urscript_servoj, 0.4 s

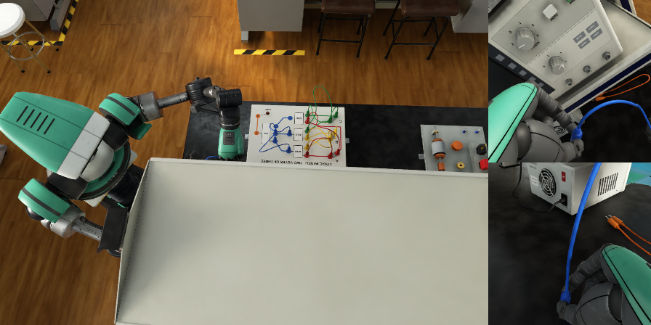R joints 89 -4 -93 99 25 -96 143, 469 204 47, 32 48 -81, 86 -52 3, 0, tips 15 36 124, 17 58 125, 7 44 68, -10 40 60, -21 40 55. L joints 108 49 -47 78 102 -102 -21, 539 244 352, 0 -1 -100, -51 86 -1, 2, tips 16 -35 124, 16 -58 126, 7 -45 63, -10 -43 57, -22 -42 51. Torso joints 164. Base. Camera 910 -61 1396, -28 28 -92, 83 56 -8
servoj([1.5591, -0.0621, -1.6265, 1.7275, 0.4429, -1.6690, 2.5002]) # right
rq_move(255) # right
set_thumb([0.015, 0.036, 0.124]) # right
set_index([0.017, 0.058, 0.125]) # right
set_middle([0.007, 0.044, 0.068]) # right
set_ring([-0.010, 0.040, 0.060]) # right
set_little([-0.021, 0.040, 0.055]) # right
servoj([1.8897, 0.8488, -0.8238, 1.3689, 1.7818, -1.7876, -0.3704]) # left
rq_move(251) # left
set_thumb([0.016, -0.035, 0.124]) # left
set_index([0.016, -0.058, 0.126]) # left
set_middle([0.007, -0.045, 0.063]) # left
set_ring([-0.010, -0.043, 0.057]) # left
set_little([-0.022, -0.042, 0.051]) # left
set_torso([0.164])
set_base([0.000, 0.000, 0.0000])

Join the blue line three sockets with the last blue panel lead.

servoj([1.5882, -0.0216, -1.5706, 1.7932, 0.4764, -1.7120, 2.4680]) # right
set_thumb([0.017, 0.052, 0.118]) # right
set_index([0.019, 0.043, 0.119]) # right
set_middle([0.007, 0.044, 0.064]) # right
set_ring([-0.010, 0.041, 0.057]) # right
set_little([-0.021, 0.041, 0.051]) # right
servoj([1.8329, 0.9675, -0.8202, 1.5906, 1.7660, -1.6029, 0.0058]) # left
rq_move(255) # left
set_thumb([0.016, -0.043, 0.122]) # left
set_index([0.017, -0.048, 0.123]) # left
